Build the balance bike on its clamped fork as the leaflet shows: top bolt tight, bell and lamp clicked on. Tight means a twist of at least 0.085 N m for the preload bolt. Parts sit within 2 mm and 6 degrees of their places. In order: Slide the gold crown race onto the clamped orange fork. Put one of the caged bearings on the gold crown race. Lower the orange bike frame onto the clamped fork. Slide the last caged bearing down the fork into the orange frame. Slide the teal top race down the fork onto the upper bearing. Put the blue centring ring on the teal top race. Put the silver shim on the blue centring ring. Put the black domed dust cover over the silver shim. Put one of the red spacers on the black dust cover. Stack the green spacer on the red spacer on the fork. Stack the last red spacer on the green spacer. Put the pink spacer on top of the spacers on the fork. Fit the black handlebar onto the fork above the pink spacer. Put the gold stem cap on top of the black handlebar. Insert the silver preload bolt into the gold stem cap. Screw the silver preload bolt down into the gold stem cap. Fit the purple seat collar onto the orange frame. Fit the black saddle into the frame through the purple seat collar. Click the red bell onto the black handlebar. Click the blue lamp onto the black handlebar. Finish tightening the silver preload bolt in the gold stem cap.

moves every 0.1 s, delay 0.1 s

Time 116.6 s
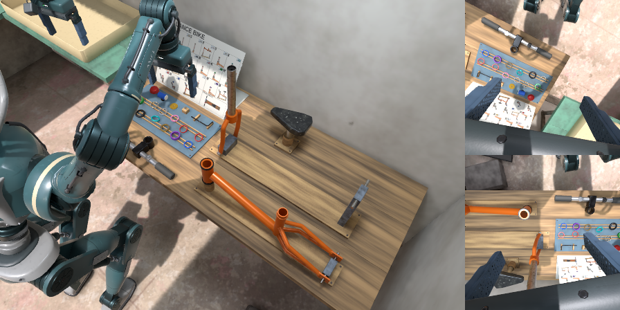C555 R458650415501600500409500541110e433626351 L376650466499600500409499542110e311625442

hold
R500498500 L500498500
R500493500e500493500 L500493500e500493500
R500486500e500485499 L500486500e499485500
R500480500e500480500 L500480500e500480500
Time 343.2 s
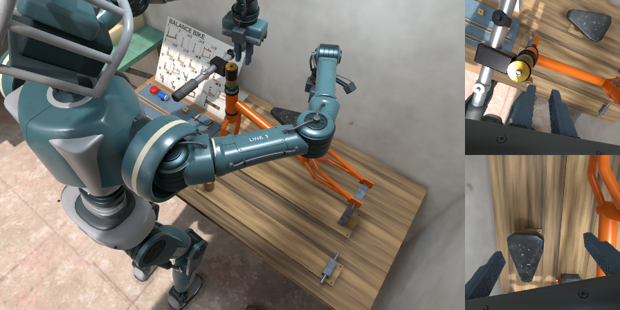C555 R566698437506600498461500408110e540640367 L505653443500600500588500453020e432610456

R498542507501512503500
R498548505501509502500
R497544503501507502500
R498532501501506501500
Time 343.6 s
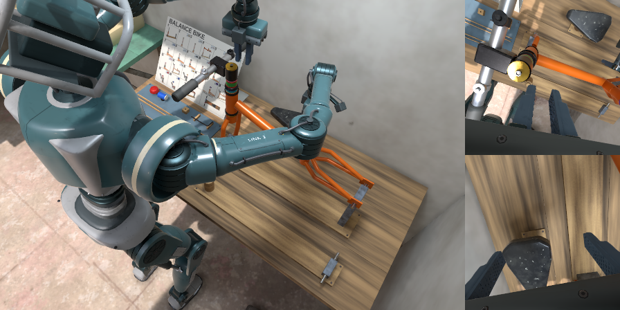C555 R566719440501600499442499418110e539648372 L505653443500600500588500453020e432610456

R499517501
R500505500
hold
hold
R495500513
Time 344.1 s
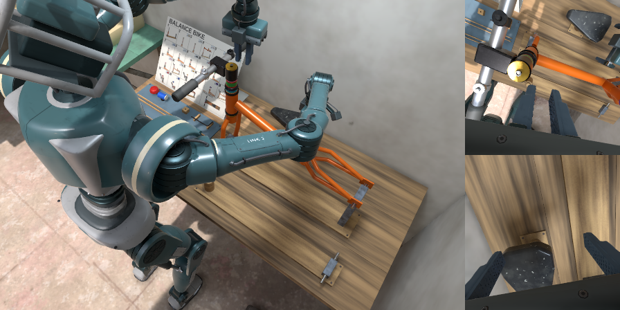C555 R565725440500600500439500421110e537653373 L505653443500600500588500453020e432610456

R490501526
R486501533
R486502533
R490506526
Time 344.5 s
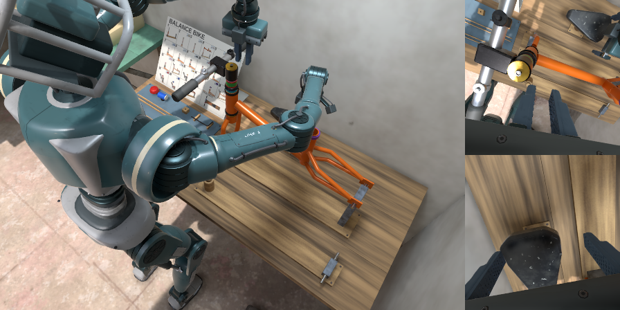C555 R562726449500600500439500421110e533654382 L505653443500600500588500453020e432610456

R493511517
R497516508
R499519503
R500519501
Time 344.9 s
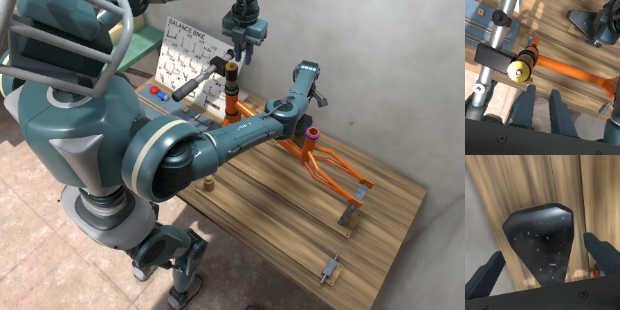C555 R558730458500600499439500421110e526657393 L505653443500600500588500453020e432610456

R500517500
R500510500
hold
hold
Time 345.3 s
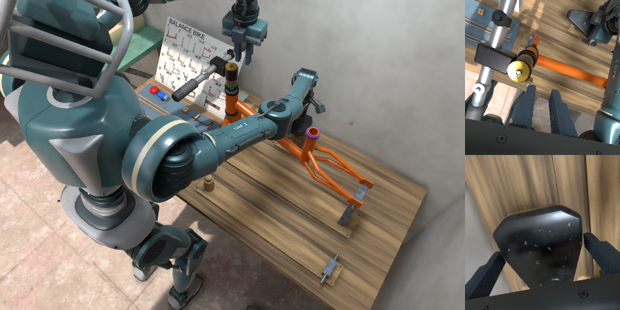C555 R559737458500600500439500421110e523661395 L505653443500600500588500453020e432610456

R500500500500500500460
R500500500500500500460
R500500500500500500460
R500500500500500500460
R500500500500500500490
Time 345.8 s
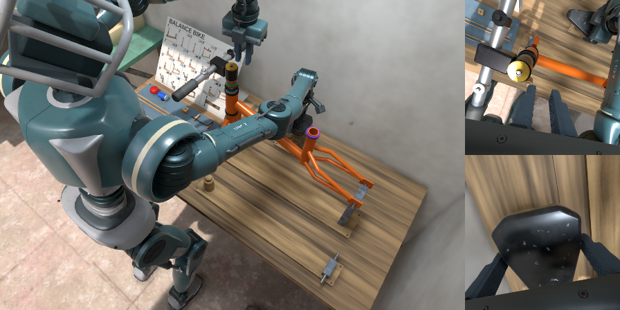C555 R558737458500600500439500420096e523661395 L505653443500600500588500453020e432610456

R500500500500500500490
R500500500500500500490
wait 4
R500486500
R500472500
R501464500
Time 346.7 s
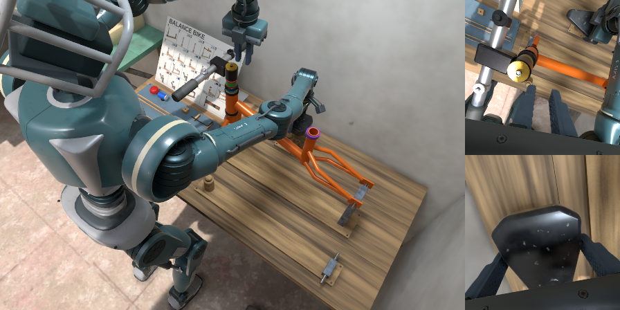C555 R558735458500600500439500420096e524660394 L505653443500600500588500453020e432610456

R501463500
R500460500
R500457500
R500452498
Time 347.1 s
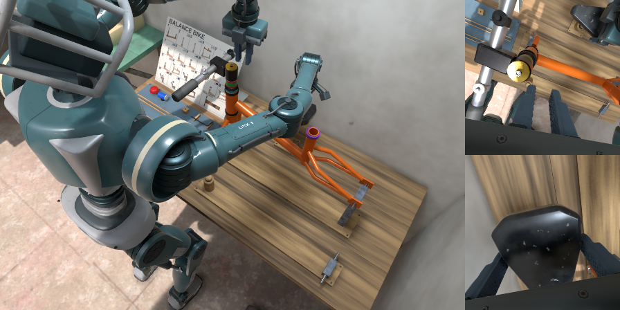C555 R559721458500600500439500420096e529651390 L505653443500600500588500453020e432610456

R499449495
R498447489
R495449482
R494452475
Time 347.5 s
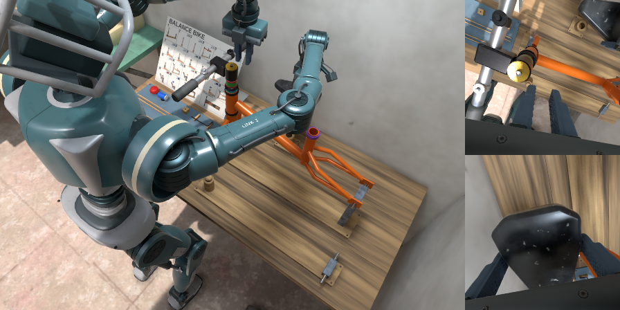C555 R558697455500600500439500420096e534641384 L505653443500600500588500453020e432610456

R493455471
R492456469
R492457469500501500500e508481470
R492457468e506482471
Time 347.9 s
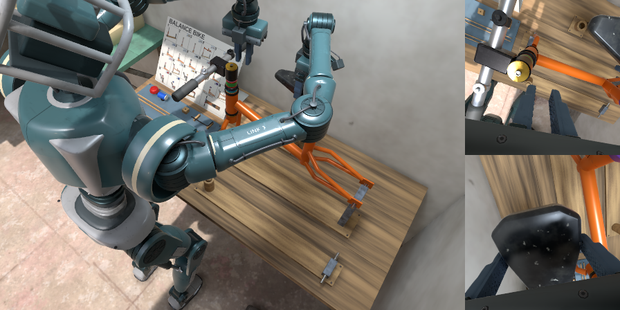C555 R555680445500600500439500420096e539632371 L505653443500600500588500453020e432610456

R492458468e503482472
R493457467
R493459466e500481473
R493467462e499481466
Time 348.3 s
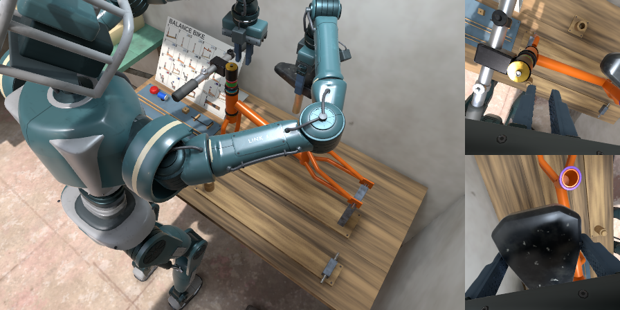C555 R551659429501600500439501421096e540624358 L505653443500600500588500453020e432610455

R494477457e499489462
R496489460e499498465
R498499470
R499502484499501501500
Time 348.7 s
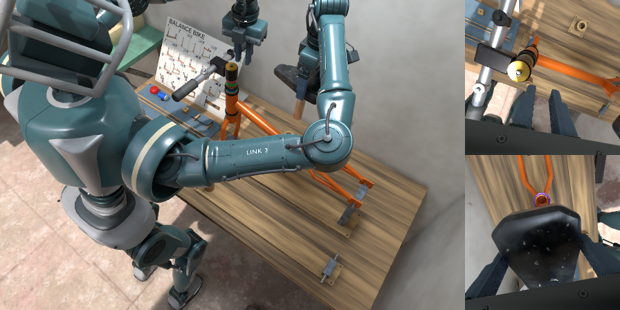C555 R548648412501600501439501421096e540620342 L505653443500600500588500453020e432610456

hold
R500499500
hold
hold
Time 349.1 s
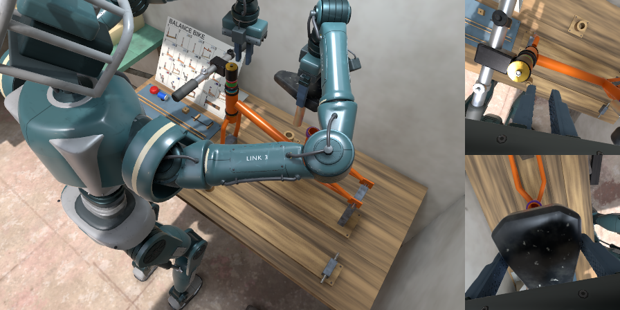C555 R548649408500600500438500421096e540621339 L505653443500600500588500453020e432610456

hold
R510499496
R520499492
R524499490
R523500490
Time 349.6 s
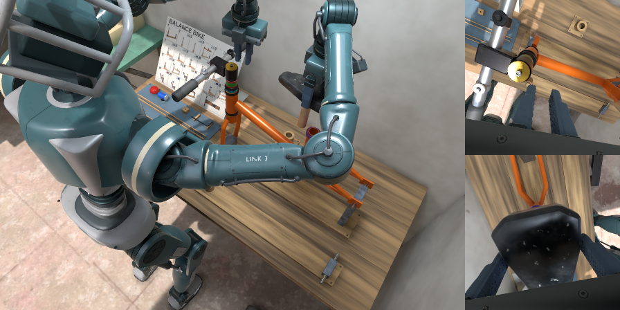C555 R552649406500600500438500421096e540621338 L505653443500600500588500453020e432610456

R516502493
R509504496
hold
hold
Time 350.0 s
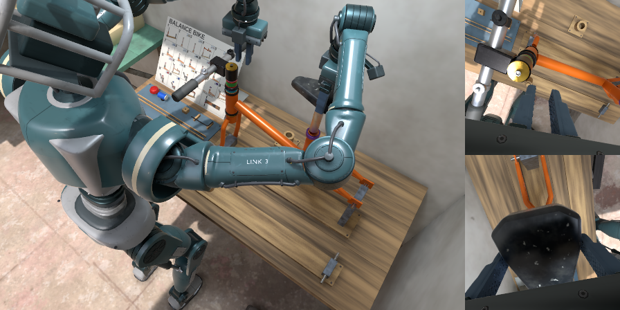C555 R559650402500600500438500421096e540623336 L505653443500600500588500453020e432610456

hold
hold
hold
R499499500
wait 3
R501502500
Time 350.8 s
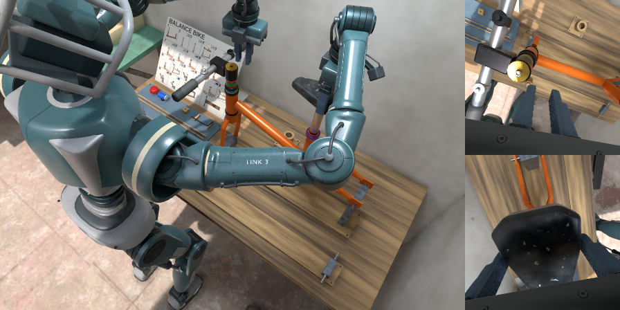C555 R559650402500600500438500421096e540623336 L505653443500600500588500453020e432610456

R501505499
R501507499
R500506500
R500506501
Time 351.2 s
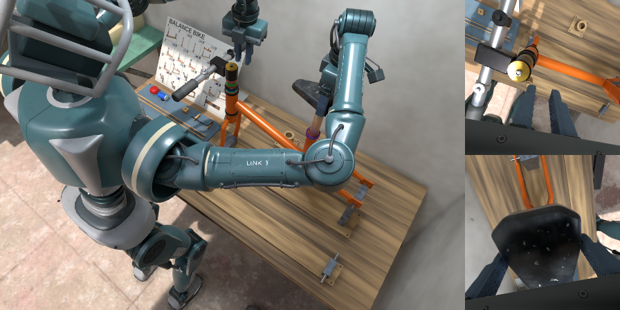C555 R559652402500600500438500421096e540623335 L505653443500600500588500453020e432610456

hold
hold
R501501500
R501497500
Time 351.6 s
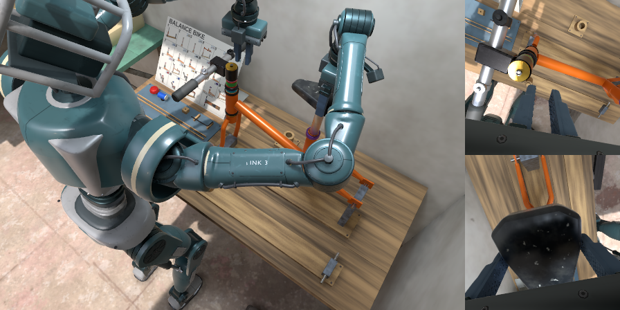C555 R559652402500600500438500421096e540623335 L505653443500600500588500453020e432610456

R501495500
R499494501
R499496500
R500498500
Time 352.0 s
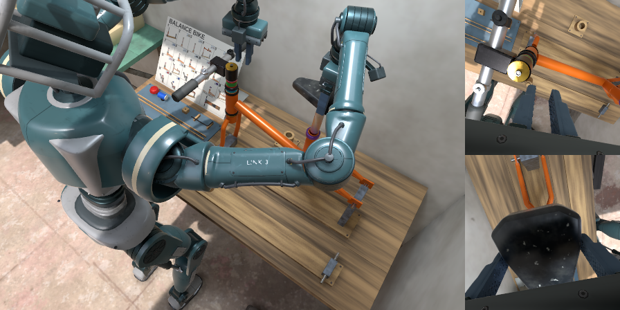C555 R559650402500600500438500421096e540623336 L505653443500600500588500453020e432610456

hold
hold
R499502500
R499505501
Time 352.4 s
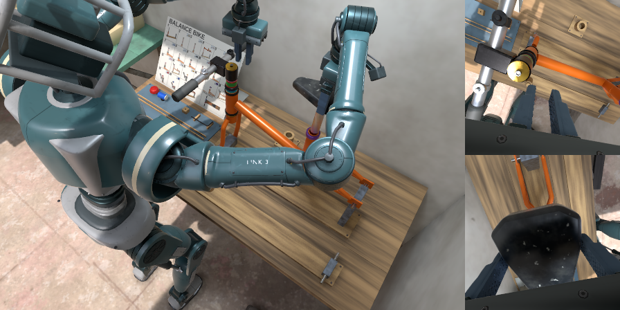C555 R560650402500600500438500421096e540623336 L505653443500600500588500453020e432610456

R499507500
R500506500
R500503500
hold
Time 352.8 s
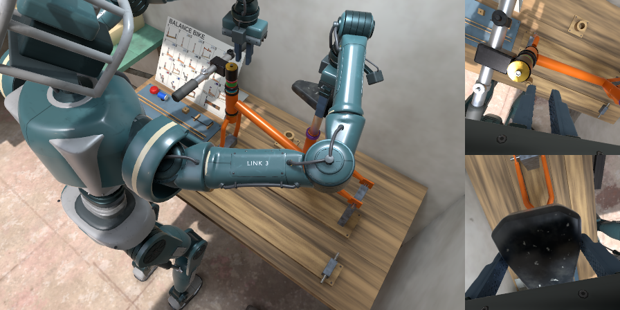C555 R560653402500600500438500421096e540624335 L505653443500600500588500453020e432610456

hold
R499509500
R499518500
R500522499
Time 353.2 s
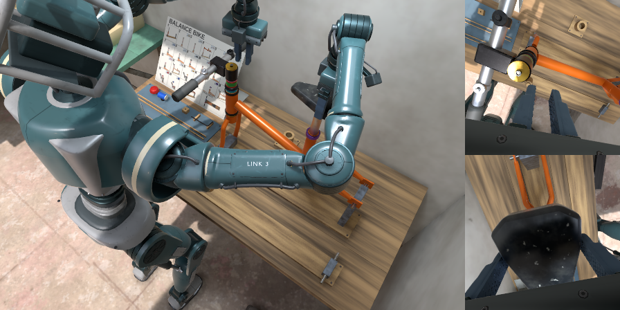C555 R559655403500600500438500421096e540625335 L505653443500600500588500453020e432610456

R500521499
R499521500
R500519500500500500500
R500515499
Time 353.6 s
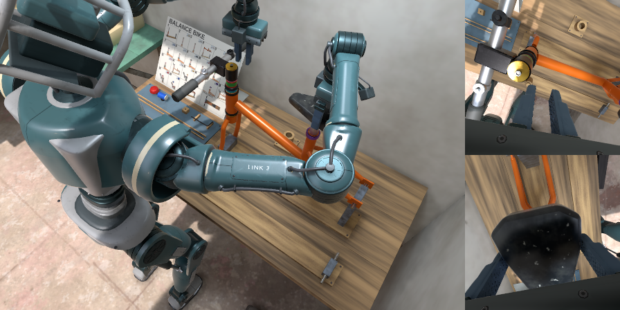C555 R559666402500600500438500422096e540628333 L505653443500600500588500453020e432610456

R500510499
R499504500
hold
R500501500
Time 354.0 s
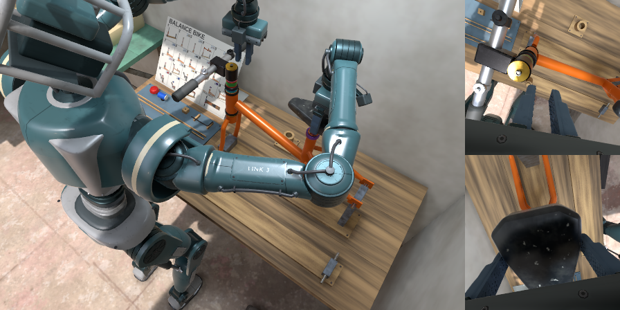C555 R559669402501600500438501422096e540630332 L505653443500600500588500453020e432610456

hold
R500502500500500500514 L498500501500500500536
L487501510
L475502520
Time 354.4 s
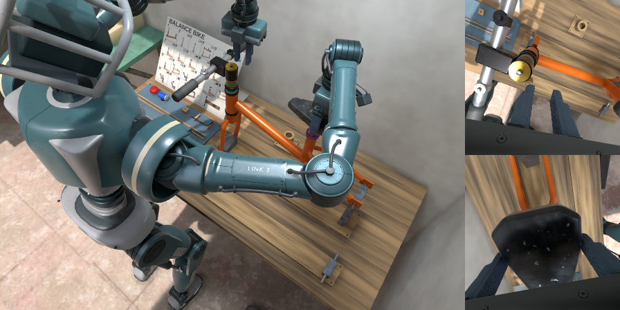C555 R559669402501600500438501422102e540630332 L504653444500600500588500453028e431610456

L465502527
L459501530
L458501531
L458502531
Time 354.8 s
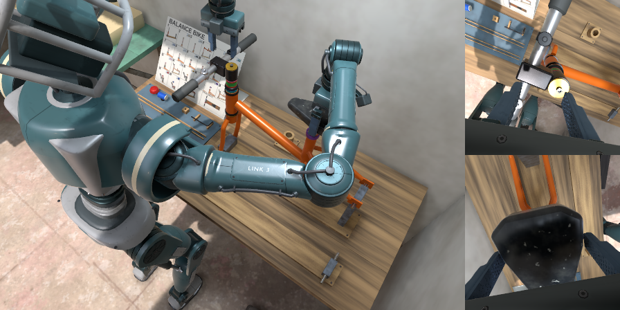C555 R559670402501600500438501422110e540630332 L491654454500600500588500453056e417608470

L458504532
R500497500 L458505532
R500485500e499492501 L460509531
R501473499500499500500 L461514531
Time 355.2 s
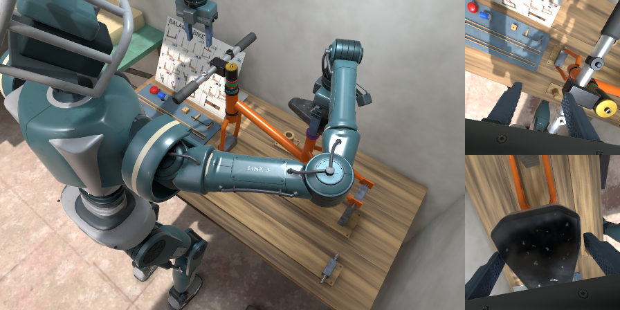C555 R559668402500600500438500422110e540630332 L470656471500600500588500453056e399609482

R504471496499496498500 L463520530501503500500
R508476492498493496500 L466525529501506499500
R513485487498489495500 L470530528502510498500
R516493484498486493500 L473534526502514497500
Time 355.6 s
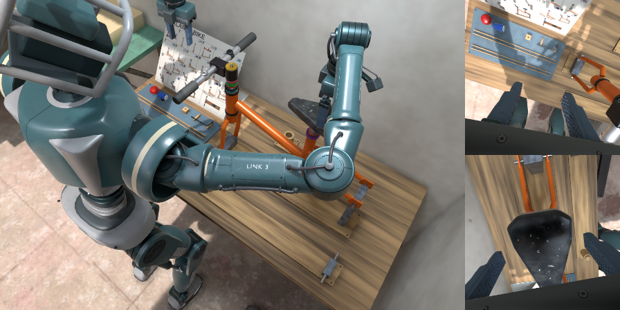C555 R562657400504600499445501417110e540626333 L455665484502600501585499447056e381615489

R517498483497485492500 L476538524502514497500e468519505
R517498484497485492500 L478540524503513497500
R517498484497485493500 L479541523503513497500
R517497483497485493500 L479542522502513497500
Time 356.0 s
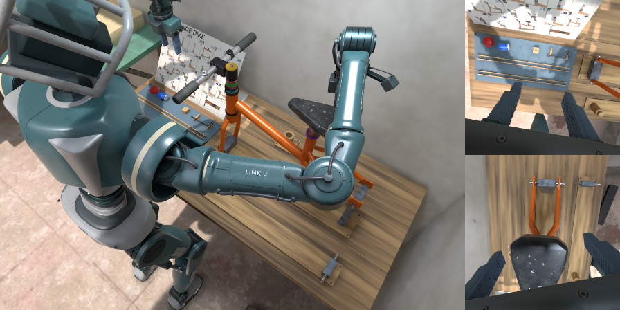C555 R569656392516599497465503406110e539627328 L445682495507600504572497430056e367624491

R517497483497485492500 L478542523502513498500
R516497485497485493500 L479541523502512498500
R514498487498487494500 L479541523502512497500
R511498490499490495500 L479541522502513497500
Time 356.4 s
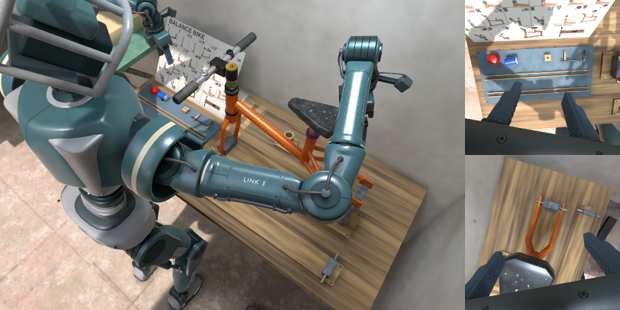C555 R576654385527596497488501401110e537629322 L436701506512599504557497418056e356634491

R506499494499495497500 L478542522503513497500
L479542522503512497500
L479541523502512497500e492514497
R500500500500500500500 L478541523502513497500e493512497
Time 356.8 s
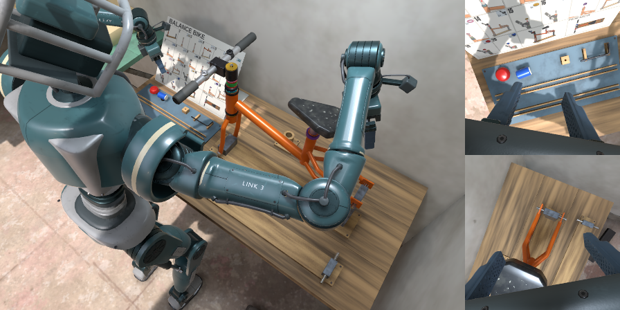C555 R578654383531595498495500400110e536630319 L427719516518598505540497408056e349642490

L478541522502513497500
L479541521502513497500
L481539520502513497500
L484537518502512497500
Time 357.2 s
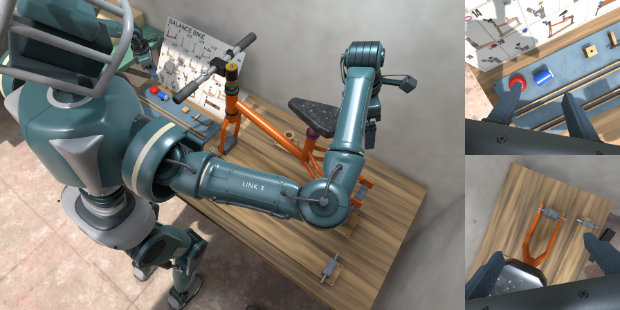C555 R578654383531595498495500400110e536630319 L418738526523597504521498402056e347649488

L485540516502508498500
L486543515
L489538512
L493528508
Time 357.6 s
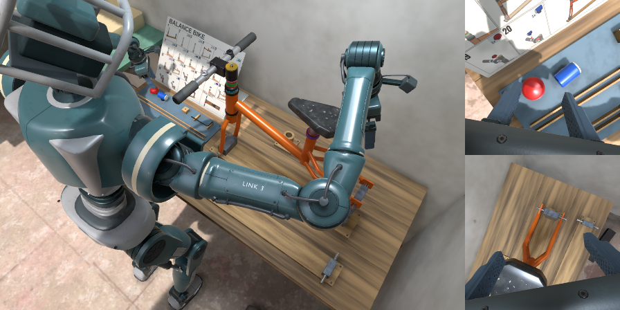C555 R578654383531595498495500400110e536630319 L412756533526597503512500401056e351659488

L497515504
hold
hold
hold
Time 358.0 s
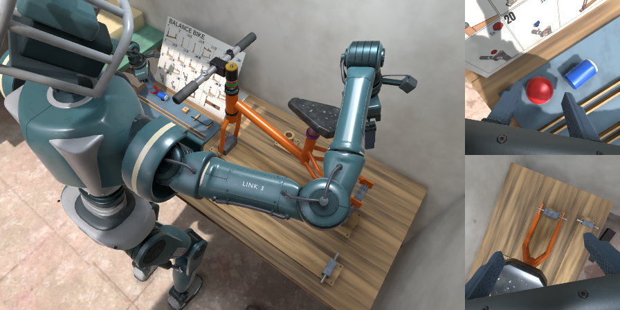C555 R578654383531595498495500400110e536630319 L410761535526596503512500401056e355664487

hold
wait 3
R501501500
hold
hold
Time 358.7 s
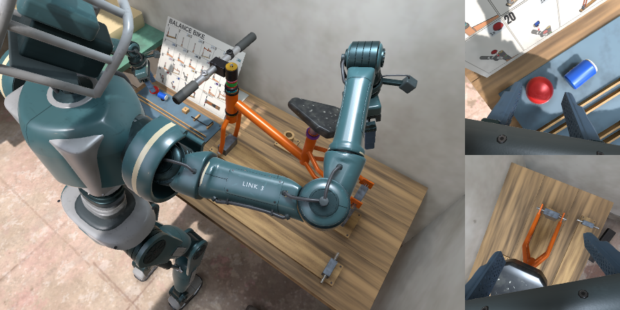C555 R578654383531595498495500400110e536630319 L410761535526596503512500401056e355664487

hold
L500509501
L501518503
L501520502
L501516501
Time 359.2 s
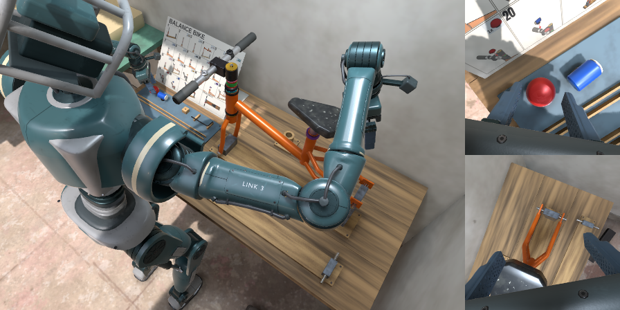C555 R578654383531595498495500400110e536631319 L410765535526597503512500401056e358667487

L500509500
hold
L500500500
L500500500500500500460
L500500500500500500460
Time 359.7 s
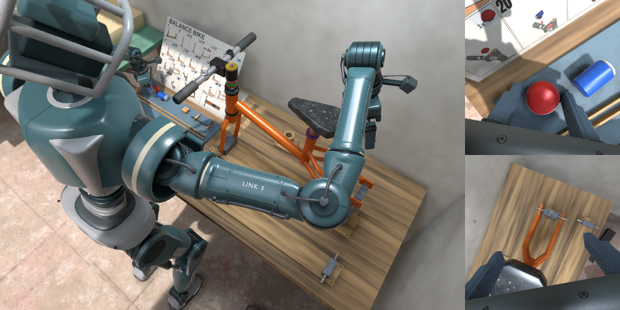C555 R578654383531595498495500400110e536631319 L411769536526596503512500401056e360671486

L500500499500500500460
L500500499500500500460
L500500500500500500490
L500500500500500500490
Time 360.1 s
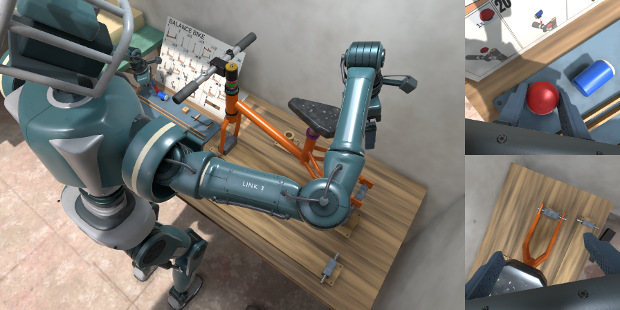C555 R578654383531595498495500400110e536631319 L411769535526596504512500401042e360671486

L500500500500500500490
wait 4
L501484500
L502468499
L504458492500497500500
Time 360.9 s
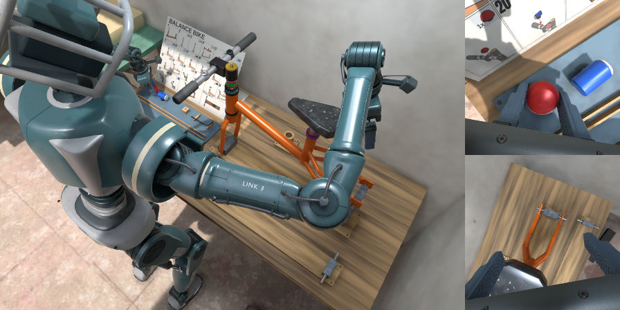C555 R578654383531595498495500400110e536631319 L411767535526596504512500401042e359669486

L508456483500495500500
L511457476499493500500e480467502
L514459471499491500500e483471500
L515459469500490500500
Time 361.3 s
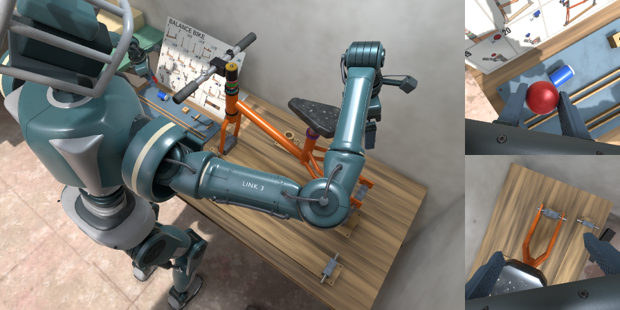C555 R578654383531595498495500400110e536630319 L413750530526596505517501401042e348654488

L515459469500490500500
L516459469499491500500
L517459469499491500500
L516460469500490500500
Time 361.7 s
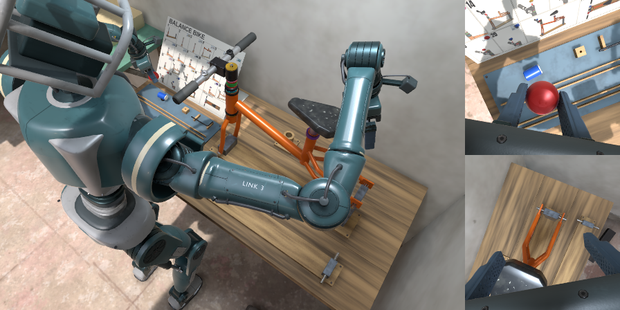C555 R578654383531595498495500400110e536630319 L420730515525596509533501405042e342646487

L515460469500490500500
L515459469499490500500
L515460469499491500500e507485502
L516460469499491500500e509483504
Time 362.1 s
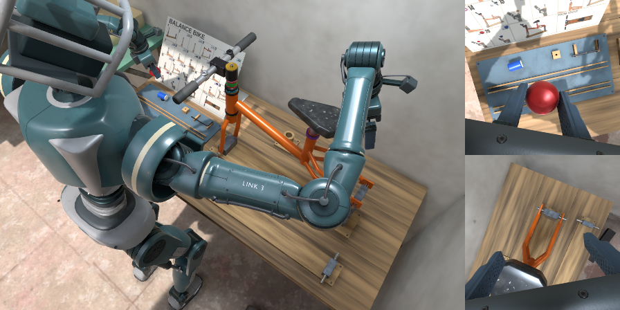C555 R578654383531595498495500400110e536630319 L426712501523597513546501411042e340641486

Re499499498 L516459469500491500500
R500499500 L515459469500491500500
L515459469500490499500
L515461469499490500500
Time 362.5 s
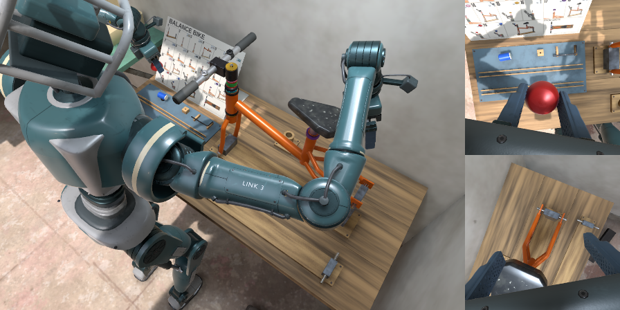C555 R578654383531595499495500400110e536630319 L432693487521596516558501419042e346632488

L516460469499491500500
L516459469500491500500
L515459469500491500500
L517462469499490500500
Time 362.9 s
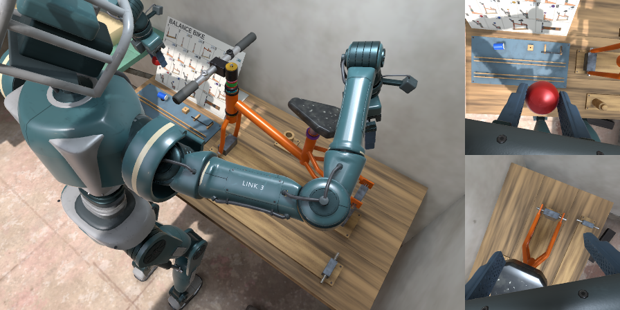C555 R578654383531595498495500400110e536630319 L438676473519596519569501428042e358623490

L521465468499489499500
L528472467500493499500
L534480466500497500500
L540490468e551480486
